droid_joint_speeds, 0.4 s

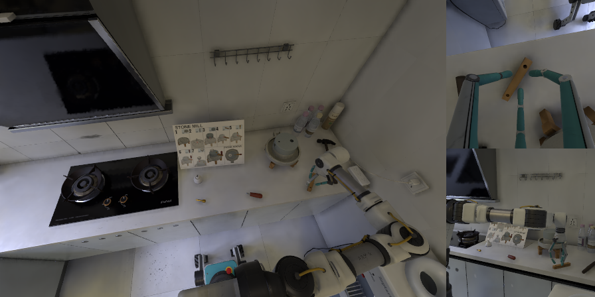R joints 82 90 -88 101 87 -80 -38, 436 -623 35, -1 -1 -100, 65 76 -1, 45, tips 0 -28 199, 25 14 200, -26 15 200. Torso joints 311. Base. Camera 104 -25 1025, 56 -10 -82, -18 -98 -1

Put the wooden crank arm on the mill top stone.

[-0.06, -0.02, -0.03, -0.02, -0.02, 0.08, 0.01, 0.76, 0.000, 0.000, 0.000, 0.001, 0.001, 0.000, 0.001, 0.000, -0.001, 0.000, 0.000, 0.000, 0.000]
